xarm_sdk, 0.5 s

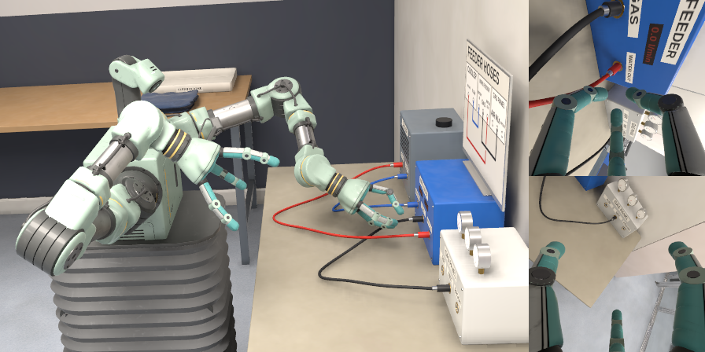R 324 -352 350, 78 7 -62, 27 -94 23, 142, tips 0 -82 147, 71 41 147, -71 41 147. L 651 9 107, 83 -28 -47, 55 46 70, 30, tips 0 23 147, 20 -12 146, -20 -12 146. Base. Camera 443 -1643 880, -6 93 -36, 100 4 -6
right.set_servo_cartesian([324.4, -351.9, 349.8, 159.9, -48.3, 31.5])
right.set_gripper_position(850)
right.move_thumb(0.0, -81.8, 146.7)
right.move_index(70.7, 40.8, 146.7)
right.move_middle(-70.7, 40.8, 146.7)
left.set_servo_cartesian([650.9, 9.3, 107.3, 124.1, 32.6, 91.3])
left.set_gripper_position(177)
left.move_thumb(0.0, 22.8, 146.7)
left.move_index(19.5, -11.6, 146.2)
left.move_middle(-19.7, -11.8, 146.3)
base.move(0.0, 0.0, 0.0)

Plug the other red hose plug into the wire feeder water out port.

right.set_servo_cartesian([324.4, -351.9, 349.7, 159.9, -48.3, 31.5])
right.move_middle(-70.7, 40.8, 146.8)
left.set_servo_cartesian([580.2, 9.6, 165.7, 129.5, 21.0, 90.8])
left.set_gripper_position(329)
left.move_thumb(0.0, 34.9, 146.7)
left.move_index(30.1, -17.4, 146.2)
left.move_middle(-30.3, -17.6, 146.3)
base.move(0.2, 0.0, 0.0)
